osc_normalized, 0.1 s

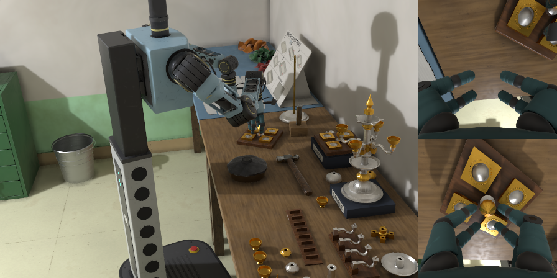R 441 74 50, 0 0 -100, -24 -97 0, 34, tips 19 -25 131, 19 25 131, -19 21 130, -19 -21 130. L 396 223 76, 0 -1 -100, -39 -92 0, 34, tips 19 25 110, 19 -25 109, -19 -25 110, -19 25 110. Base. Camera -417 -1636 967, 32 84 -45, 92 -38 -6

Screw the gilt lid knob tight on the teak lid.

[0.002, -0.023, -0.003, -0.001, 0.002, 0.321, 0.41, 0.000, 0.000, 0.000, 0.000, 0.000, 0.000, 0.000, 0.000, 0.000, 0.000, 0.000, 0.000, 0.000, 0.000, 0.000, 0.000, 0.000, 0.000, 0.39, 0.000, 0.000, 0.000, 0.000, 0.000, 0.000, 0.000, 0.000, 0.000, 0.000, 0.000, 0.000, 0.000, 0.000, 0.000]
